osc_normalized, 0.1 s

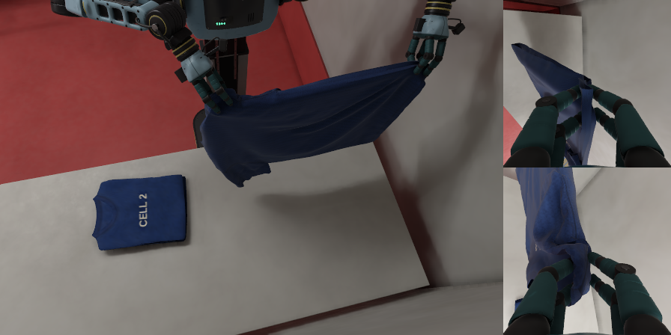R 526 -117 635, 66 42 -62, 73 -17 66, 0, tips 18 -8 132, 19 7 133, -19 7 132, -19 -5 132. L 525 423 635, 68 -25 -69, 71 0 70, 0, tips 19 5 132, 19 -10 132, -19 0 129, -19 14 130. Base. Camera 989 -185 1362, -36 13 -93, 22 97 5

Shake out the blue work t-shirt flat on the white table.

[0.001, -0.001, -0.030, 0.000, 0.000, 0.000, 1.00, 0.000, 0.000, 0.000, 0.000, 0.000, 0.000, 0.000, 0.000, 0.000, 0.000, 0.000, 0.000, 0.002, 0.000, -0.029, 0.000, 0.000, 0.000, 1.00, 0.000, 0.000, 0.000, 0.000, 0.000, 0.000, 0.000, 0.000, 0.000, 0.000, 0.000, 0.000, 0.000, 0.000, 0.000]
